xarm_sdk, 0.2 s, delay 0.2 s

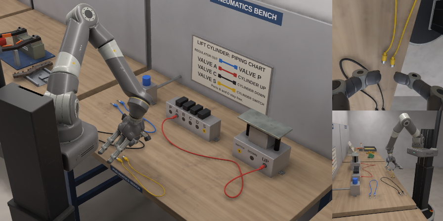R 391 -25 86, -1 29 -96, -98 19 6, 22, tips 0 -24 158, 30 124 157, 0 22 160, -30 125 157. Base. Camera -958 -1121 1401, 70 46 -54, 55 -84 0
arm.set_servo_cartesian([390.6, -24.9, 86.5, 176.3, 16.7, -101.8])
arm.set_gripper_position(126)
arm.move_thumb(0.0, -24.3, 157.8)
arm.move_index(30.3, 124.1, 157.3)
arm.move_middle(0.0, 21.5, 159.9)
arm.move_ring(-30.3, 124.8, 156.8)
base.move(0.0, 0.0, 0.0)

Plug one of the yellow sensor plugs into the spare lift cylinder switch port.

arm.set_servo_cartesian([396.8, -25.9, 33.2, 173.5, 17.0, -98.1])
arm.set_gripper_position(124)
arm.move_thumb(0.0, -24.3, 157.7)
arm.move_index(30.3, 124.4, 157.1)
arm.move_middle(0.0, 21.8, 160.0)
arm.move_ring(-30.3, 124.5, 156.8)
base.move(-0.1, 0.0, 0.0)
